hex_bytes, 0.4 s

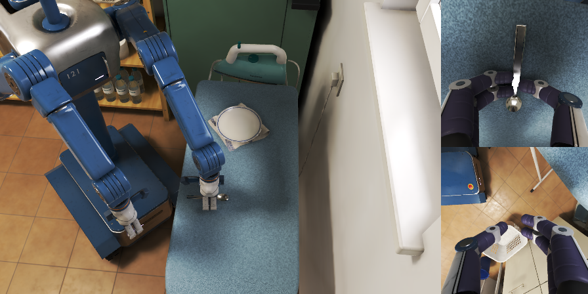R -264 1130 503, 0 100 0, 63 0 -77, 20, tips 0 -19 145, 12 18 146, -12 18 147. L -34 1184 617, 0 100 0, 2 0 100, 5, tips 0 14 129, 12 -9 130, -12 -8 130. Camera 2063, 0 82 57, 100 0 0

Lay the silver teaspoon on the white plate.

800800800800800800D608008008008008008008008008007FF8027B0800800800FFF800800800800800800800800800
